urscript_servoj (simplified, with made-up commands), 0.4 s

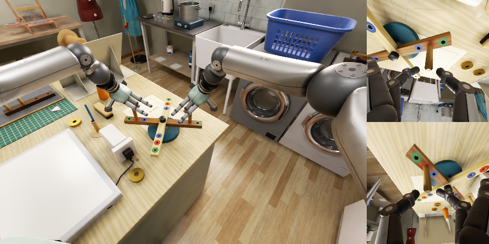R joints 98 6 -107 61 -55 15 5, 701 60 180, 21 35 -91, -83 56 2, 34, tips 0 -27 145, 23 101 130, 0 25 147, -23 101 131. L joints 93 55 -94 84 -64 -1 11, 681 342 181, 38 -16 -91, 33 94 -3, 34, tips 0 27 145, 23 -102 130, 0 -25 147, -23 -100 132. Torso joints 936. Base. Head 8 46. Camera 138 15 674, 68 10 -72, 14 -99 0
right: servoj([1.7124, 0.1077, -1.8591, 1.0619, -0.9552, 0.2584, 0.0921])
right: rq_move(185)
right: set_thumb([0.000, -0.027, 0.145])
right: set_index([0.023, 0.101, 0.130])
right: set_middle([0.000, 0.025, 0.147])
right: set_ring([-0.023, 0.101, 0.131])
left: servoj([1.6318, 0.9556, -1.6467, 1.4746, -1.1207, -0.0228, 0.1931])
left: rq_move(186)
left: set_thumb([0.000, 0.027, 0.145])
left: set_index([0.023, -0.102, 0.130])
left: set_middle([0.000, -0.025, 0.147])
left: set_ring([-0.023, -0.100, 0.132])
set_torso([0.936])
set_base([0.000, 0.000, 0.0000])
set_head([0.1437, 0.8034])

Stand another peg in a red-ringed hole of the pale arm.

right: servoj([1.7801, 0.2858, -1.8722, 1.2425, -1.0106, 0.2619, 0.1327])
right: rq_move(186)
right: set_index([0.023, 0.102, 0.130])
right: set_ring([-0.023, 0.103, 0.129])
left: servoj([1.7077, 0.8739, -1.6371, 1.5680, -1.2483, -0.0036, 0.2470])
left: rq_move(187)
left: set_thumb([0.000, 0.026, 0.145])
left: set_index([0.023, -0.102, 0.129])
left: set_ring([-0.023, -0.103, 0.130])
set_torso([0.932])
set_base([0.000, 0.000, 0.0001])
